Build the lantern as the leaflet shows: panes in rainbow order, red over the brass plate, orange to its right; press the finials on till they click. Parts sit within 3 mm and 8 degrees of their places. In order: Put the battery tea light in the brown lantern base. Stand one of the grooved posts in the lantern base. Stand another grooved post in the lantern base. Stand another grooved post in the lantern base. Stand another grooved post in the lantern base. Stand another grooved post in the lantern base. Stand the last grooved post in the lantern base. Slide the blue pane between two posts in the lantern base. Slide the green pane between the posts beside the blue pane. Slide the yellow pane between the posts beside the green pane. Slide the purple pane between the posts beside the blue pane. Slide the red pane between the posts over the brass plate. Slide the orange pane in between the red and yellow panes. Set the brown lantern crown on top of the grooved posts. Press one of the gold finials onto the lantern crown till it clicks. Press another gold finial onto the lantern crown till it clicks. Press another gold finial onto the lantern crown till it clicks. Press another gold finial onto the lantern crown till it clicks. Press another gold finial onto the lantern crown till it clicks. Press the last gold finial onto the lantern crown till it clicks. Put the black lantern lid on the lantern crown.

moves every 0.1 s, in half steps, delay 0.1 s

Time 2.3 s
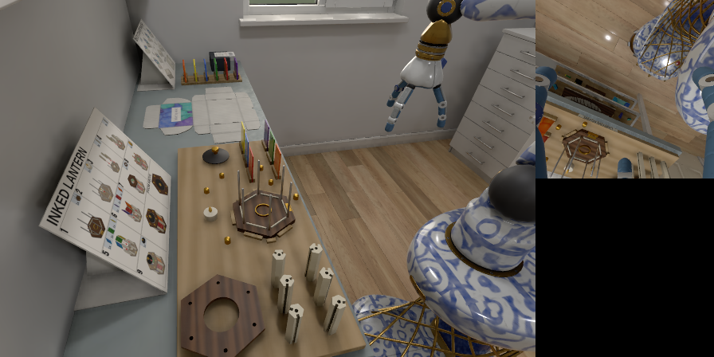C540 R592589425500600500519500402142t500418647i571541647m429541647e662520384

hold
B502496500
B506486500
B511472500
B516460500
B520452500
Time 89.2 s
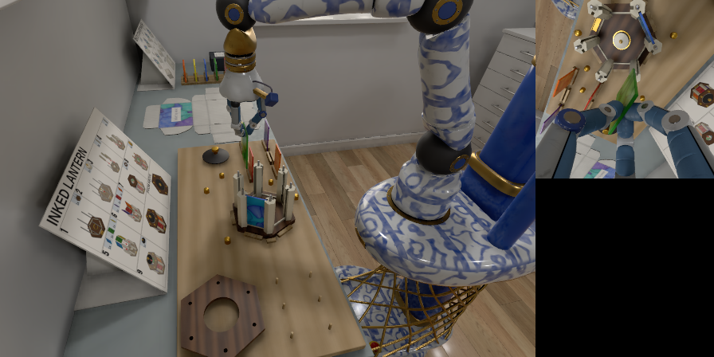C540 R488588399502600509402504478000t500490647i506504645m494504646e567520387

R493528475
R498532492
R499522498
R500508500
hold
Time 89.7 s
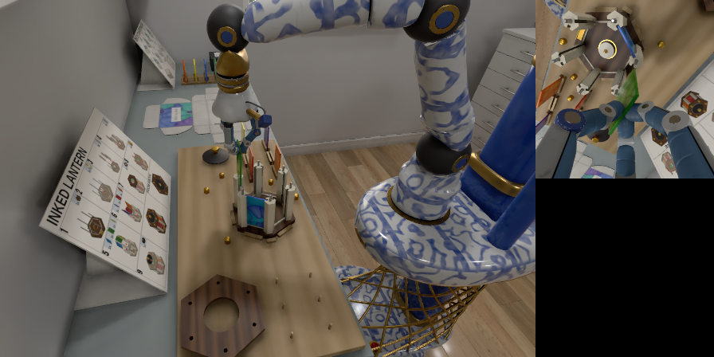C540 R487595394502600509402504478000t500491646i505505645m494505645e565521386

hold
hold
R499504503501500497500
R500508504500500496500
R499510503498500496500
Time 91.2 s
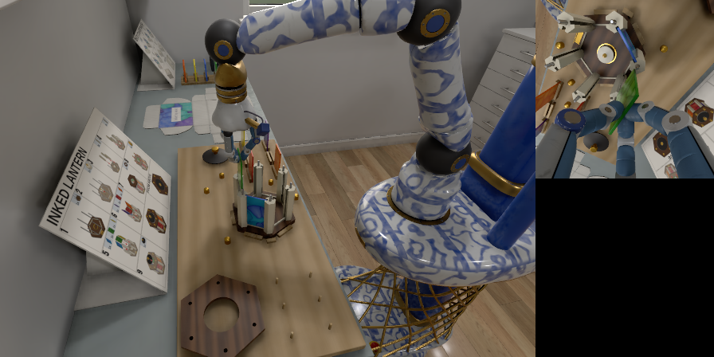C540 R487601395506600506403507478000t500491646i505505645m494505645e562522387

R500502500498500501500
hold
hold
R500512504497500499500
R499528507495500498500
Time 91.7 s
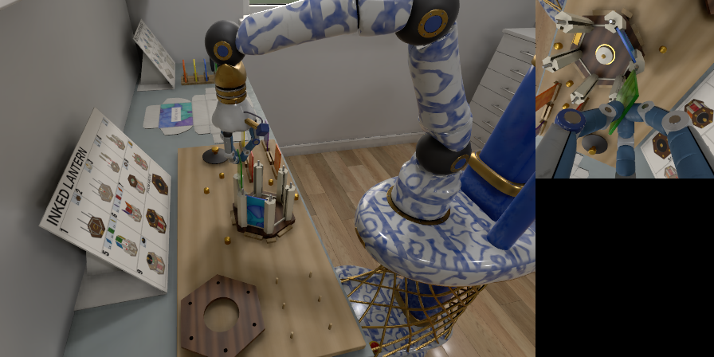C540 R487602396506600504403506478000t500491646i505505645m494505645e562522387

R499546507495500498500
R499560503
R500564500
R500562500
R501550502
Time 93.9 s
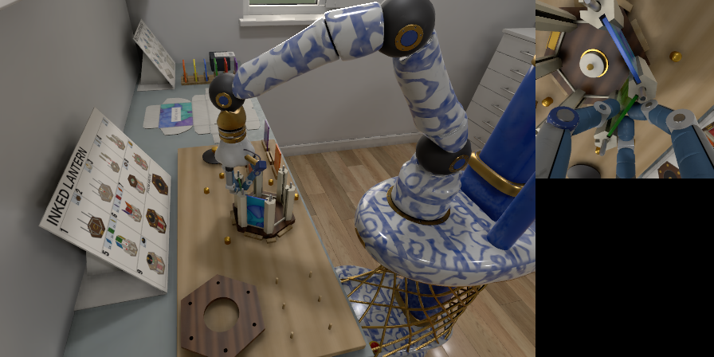C540 R487625396506600502403507478009t500485646i509507645m490507646e555527386

R500482500i503501501m497500500
R500462500i503501501
R502446504m499500501
R500438513t500497501i504501501m497501501
R498452538t500494500i506503500m494503500
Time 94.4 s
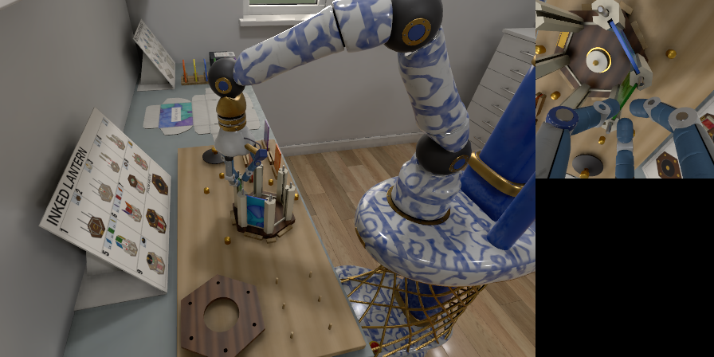C540 R486614398506600502403506478014t500485646i513508646m487508647e559524388

R497476565498500501500i505503500m495503500
R496496592
R496502610501500502500
R495504617e478514534
R494506620e474518539
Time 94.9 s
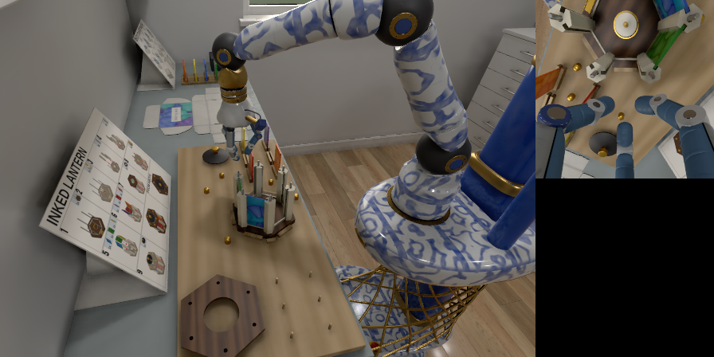C540 R486612422505600501403505478025t500479646i518511646m482511647e556526396

R495506622501502502500e473522546
R495506622499502503500e473524550
R495506622
R495506622501500502500
R496506619
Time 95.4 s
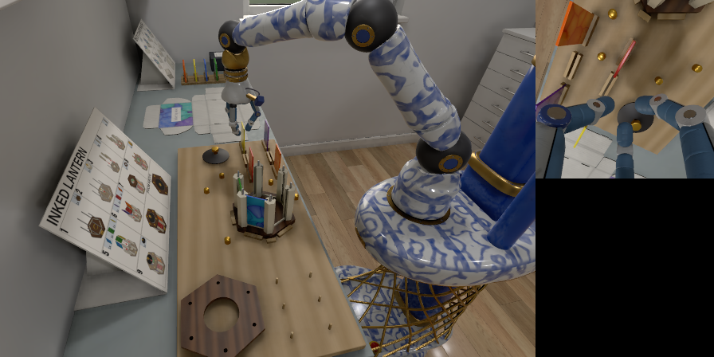C540 R484613455504600500402504479026t500479646i518511646m482511647e547534411

R496504614
R496508601502500504500
R497514583
R498522552501502502500
R498530525
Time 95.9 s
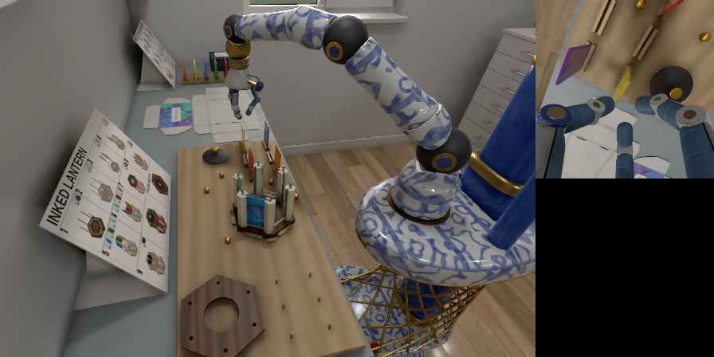C540 R483617480503600500402503479026t500479646i518511646m482511647e542545427

R500522509
hold
hold
hold
R498510496
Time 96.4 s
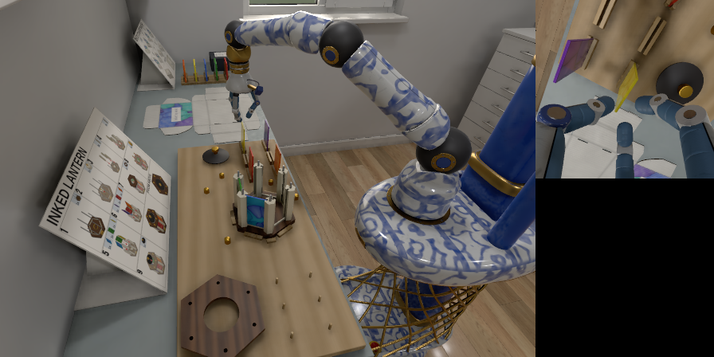C540 R483620481503600500402503480026t500479646i518511646m482511647e542546428

R497522495500498500500
R497530495
R500532496t500502500i498499500m502499500
R501530497t500504500i496498500m504497500
R500524500i496498500
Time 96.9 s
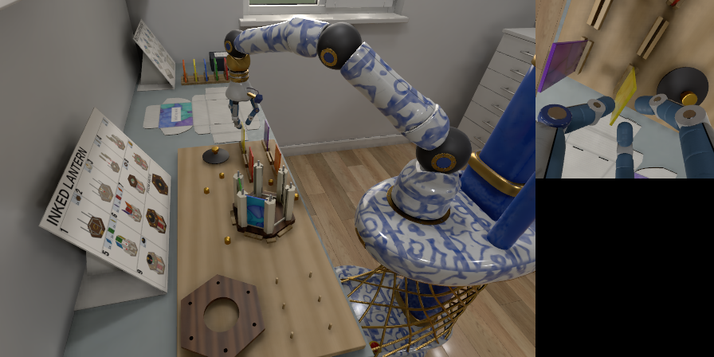C540 R483627480503600500402503479022t500481646i517510646m484510647e541548427

R500514500t500504500i496498500m504497500
Rt500504500i496497500m505498500
Rt500504500i496497500m505498500
Rt500504500i496497500m505497500
Rt500504500i496498500m505497500
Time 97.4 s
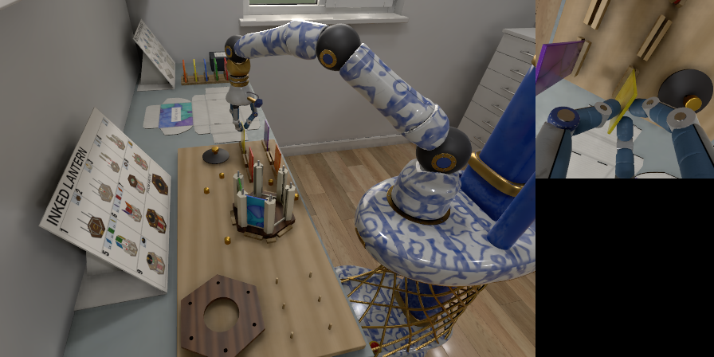C540 R483629480503600500402503479008t500487646i511506647m490506647e541548427

Rt500502500i495498500m505497500
Rt500499500i495497500m500499499
Ri495496500
Rt500505498i496497497m506496497
Rt500512495i489493491m514492492
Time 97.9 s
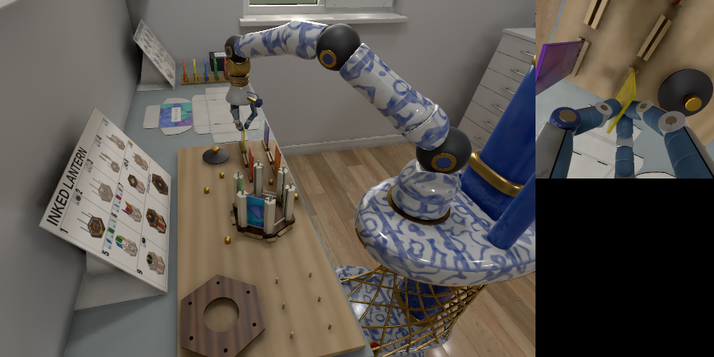C540 R483629480503600500402503479004t500487647i506504648m492504647e541548427

R500496500t500517492i483489486m521488487
R500480500t500517491i481489486m520488486
R500460500
R502440495500502500500m519488486
R503430483500506500500
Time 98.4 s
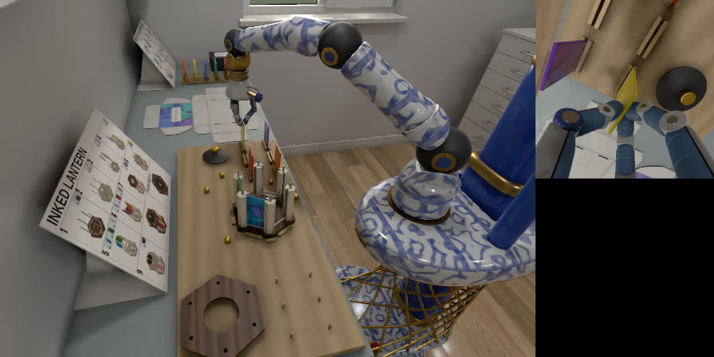C540 R483621479503600500402503479000t500489646i506504646m495504646e542546427

R504434461500518500500
R505444436501528497500
R509452414503538497500
R512458397503544497500e522454424
R513458390503548497500e526458422
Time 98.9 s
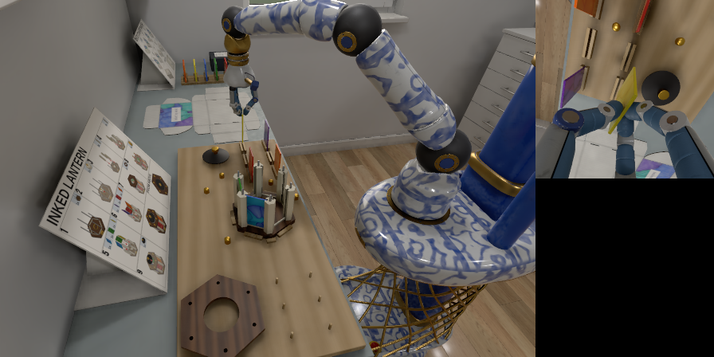C540 R485606461504600501400504507000t500490646i506504646m495504646e548534413

R510458389503548497500
R510458389502548495500
R512458389502548495500
R510458389503548497500
R511458391503546497500
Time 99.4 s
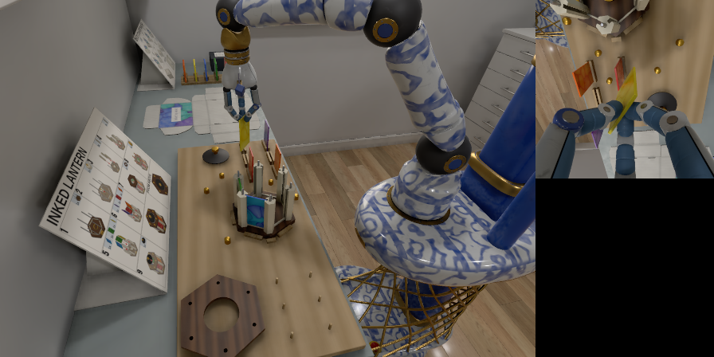C540 R488595431507600503414505550000t500490646i506504646m495504646e556525396

R511464405503542497500
R507472420503536497500
R505490440503526497500
R503508459502516499500
R501526479500508500500
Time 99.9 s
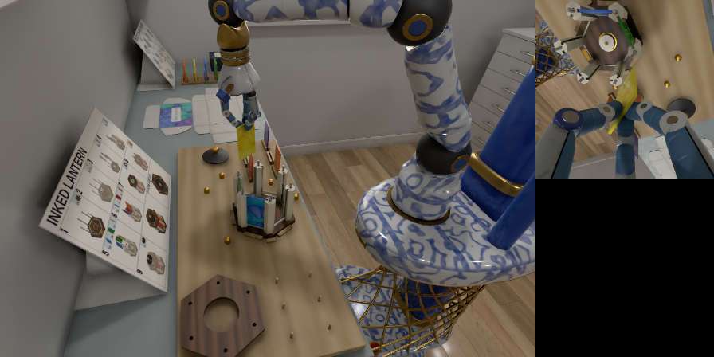C540 R490590412510599504432504573000t500490646i506504646m495504646e561523388

R501532493
R500522500
hold
hold
hold
R500502500
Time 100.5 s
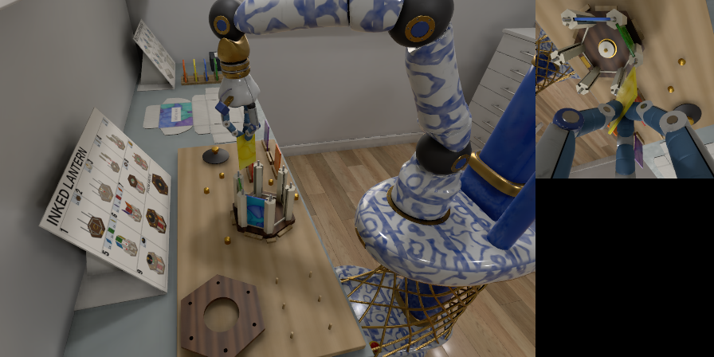C540 R490595411510599503433505574000t500490646i506504646m495504646e561523387

R502506499499502498500
R502510499501504497500
R500510500
R500510500500500500500
R500510500
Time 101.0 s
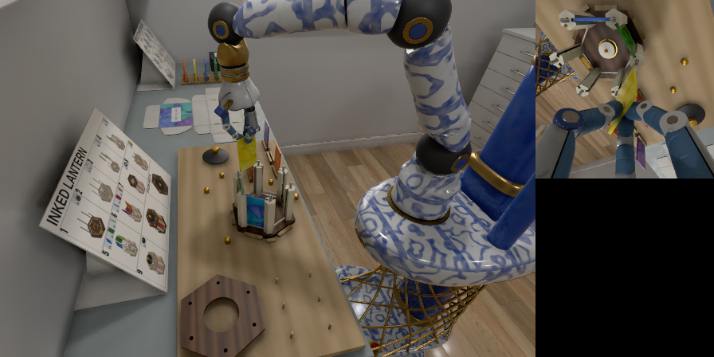C540 R490597411512599503434505575000t500490646i506504646m495504646e560524387

R500510500
R499508498
R499506498
R500506500499500503500
R502508504497500503500
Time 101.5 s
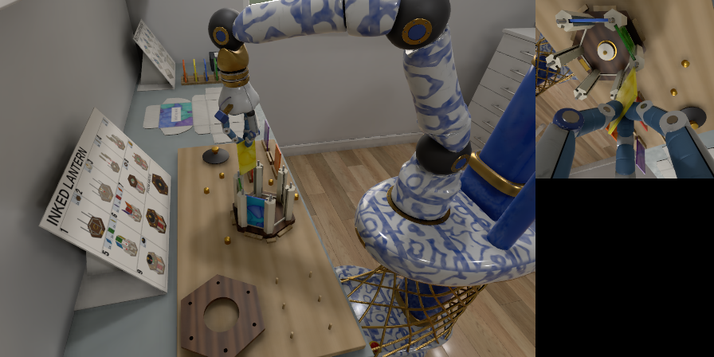C540 R490600410511599503434505575000t500490646i506504646m495504646e560524387

R504508505495500504500
R503506503
hold
hold
R500500500
hold
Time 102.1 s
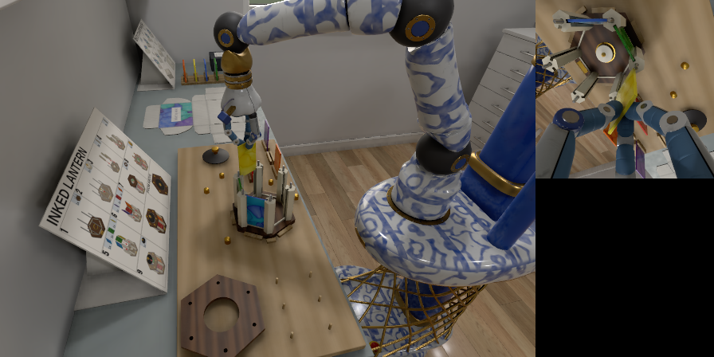C540 R490601411509600501434505575000t500490646i506504646m495504646e561523387

R503506501499500503500
R504520505495500504500
R504536505495500504500
R502552504
R503562501
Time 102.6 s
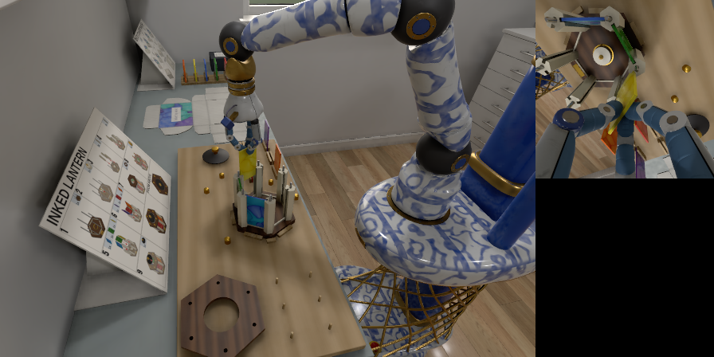C540 R491609411506600499434505575000t500490646i506504646m495504646e561523388

R502566499e480514490
R500556500e482514489
R500542500
R501528502
R500520500
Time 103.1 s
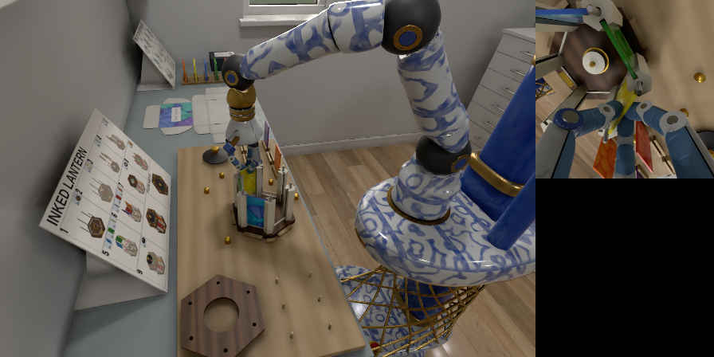C540 R491622412507600499434505575000t500490646i506504646m495504646e556526386

R500514500
R500506500
hold
R500500500
hold
Rt500508496i490494494m510494494
R500502500t500499500i499500500m501500500
R500504500i501500500m499500500
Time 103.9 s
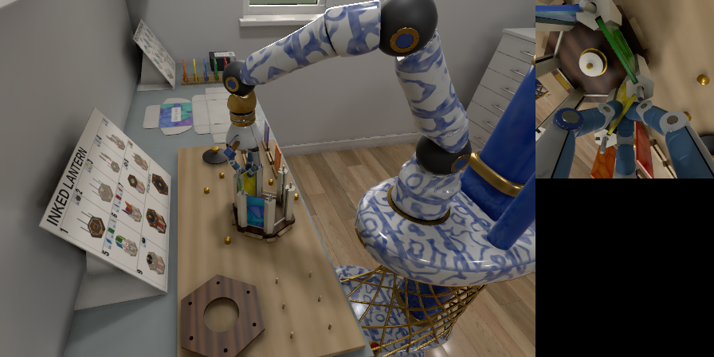C540 R491624412506600499434505575001t500488647i506504647m494504646e556527386

Rt500499500i501501500m499501500
Rt500499499i501501499m498501499
Rt500498499i502501499m498501499
Rt500497500i503501500m497501500
Ri502501500
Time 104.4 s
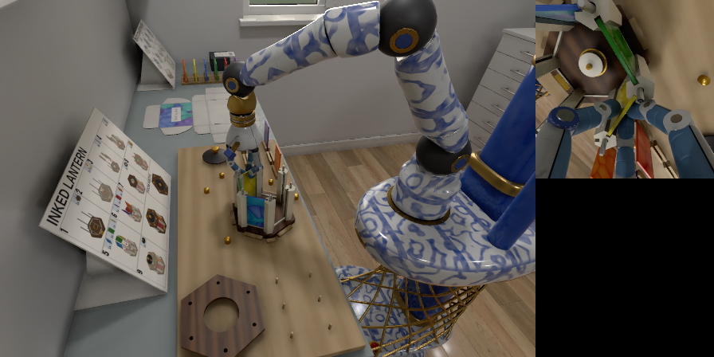C540 R491625411506600499434505575008t500485646i509506646m492506646e555527386

R500488500t500499500i503502500m496502500
R500470500t500501500i503501500m497501500
R501452502m497501500
R501440506500498500500t500499500i502501500
R504448522500492500500t500494500i506503500m494503500
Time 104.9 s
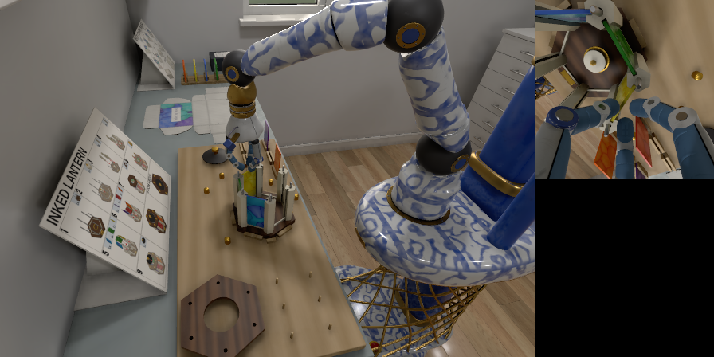C540 R491615412506600499433505574013t500485646i513507646m488507646e559524387

R509466542498484501500
R511486566498474501500
R514498586498464501500
R517506602499458503500
R520506610499454503500
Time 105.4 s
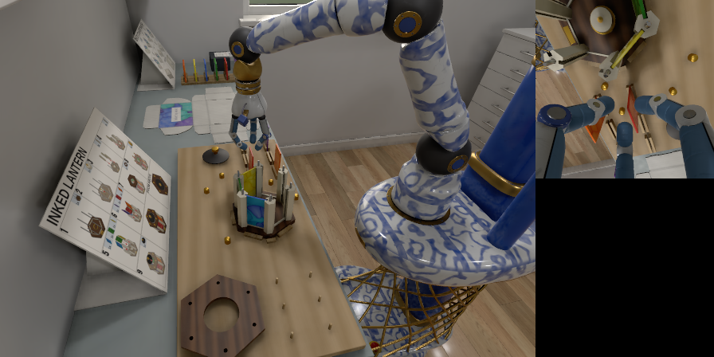C540 R494612431505600498416505554025t500479646i518510646m482510646e559523396

R522506613501454502500
R520506614501454502500
R518506615501454502500
R520506614501454502500
R521506612501454502500
